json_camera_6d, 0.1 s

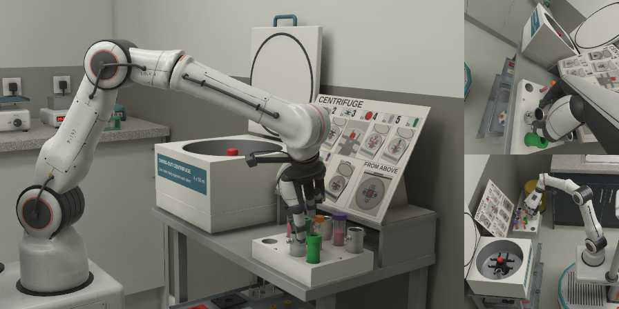R 149 170 1378, 15 97 20, -8 -19 98, 19, tips 21 38 176, 22 96 178, 9 62 105, -14 57 94, -30 55 84. Base. Camera 531, 0 -98 -19
{"arm": {"position": [0.149, 0.170, 1.378], "rotation": [-0.985, 0.164, -0.045, -0.076, -0.187, 0.979], "gripper": 0.019, "thumb": [0.021, 0.038, 0.176], "index": [0.022, 0.096, 0.178], "middle": [0.009, 0.062, 0.105], "ring": [-0.014, 0.057, 0.094], "little": [-0.030, 0.055, 0.084]}, "base": [0.000, 0.000, 0.000]}

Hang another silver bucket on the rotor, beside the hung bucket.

{"arm": {"position": [0.149, 0.171, 1.378], "rotation": [-0.985, 0.165, -0.045, -0.076, -0.187, 0.979], "gripper": 0.016, "thumb": [0.021, 0.039, 0.176], "index": [0.021, 0.092, 0.178], "middle": [0.009, 0.061, 0.105], "ring": [-0.014, 0.057, 0.094], "little": [-0.030, 0.055, 0.084]}, "base": [0.000, 0.000, 0.000]}
